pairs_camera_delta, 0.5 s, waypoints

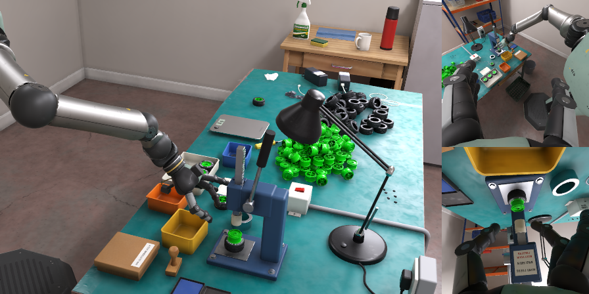R -24 171 1446, 62 75 20, 31 -48 82, 54, tips 0 -37 145, 23 102 129, 0 35 146, -23 102 129. L -452 -537 1723, 34 82 -45, -93 21 -32, 126, tips 0 76 145, 23 -74 147, 0 -74 147, -23 -74 147. Camera 987, 4 -88 -48

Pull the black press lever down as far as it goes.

R: position x=+6 y=-163 z=-118 rotation rx=-4.5 ry=+4.7 rz=-7.8 grip=+1 index index_x=+0 index_y=+0 index_z=+0 middle middle_x=+0 middle_y=+0 middle_z=+0 ring ring_x=+0 ring_y=+0 ring_z=+1 | L: position x=+0 y=+0 z=+0 rotation rx=+0.0 ry=+0.0 rz=-0.1
